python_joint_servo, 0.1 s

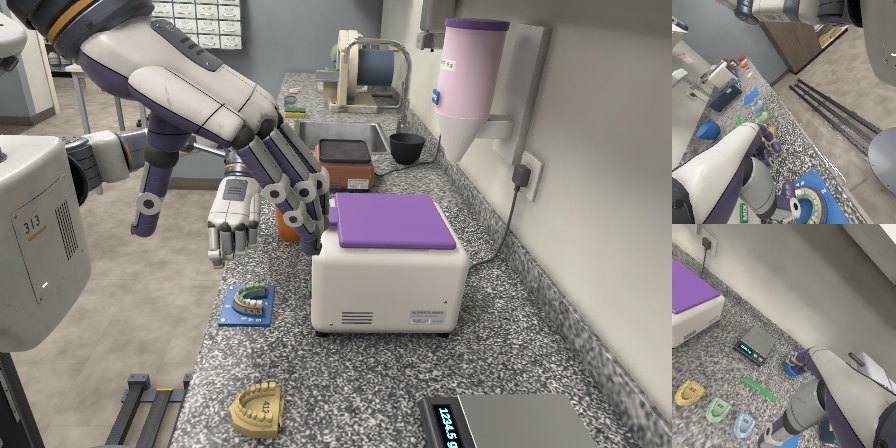R joints 132 59 -76 87 -88 108 -151, 474 -364 375, 0 0 -100, 100 0 0, 96, tips 15 -12 123, 21 106 124, 4 106 125, -13 107 122, -28 104 102. L joints 97 35 -77 112 115 -66 -17, 401 -9 122, -3 -5 -100, 11 99 -5, 27, tips 16 -17 106, 16 -76 108, 6 -43 74, -10 -40 66, -22 -39 60. Torso joints 591. Camera 527 -660 529, 7 89 -46, 100 -6 5
right.servo_j([2.302, 1.030, -1.327, 1.519, -1.541, 1.890, -2.643])
right.gripper.move(0.096)
right.move_thumb(0.015, -0.012, 0.123)
right.move_index(0.021, 0.106, 0.124)
right.move_middle(0.004, 0.106, 0.125)
right.move_ring(-0.013, 0.107, 0.122)
right.move_little(-0.028, 0.104, 0.102)
left.servo_j([1.693, 0.607, -1.340, 1.956, 2.009, -1.151, -0.304])
left.gripper.move(0.027)
left.move_thumb(0.016, -0.017, 0.106)
left.move_index(0.016, -0.076, 0.108)
left.move_middle(0.006, -0.043, 0.074)
left.move_ring(-0.010, -0.040, 0.066)
left.move_little(-0.022, -0.039, 0.060)
torso.move(0.591)

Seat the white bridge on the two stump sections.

finish()
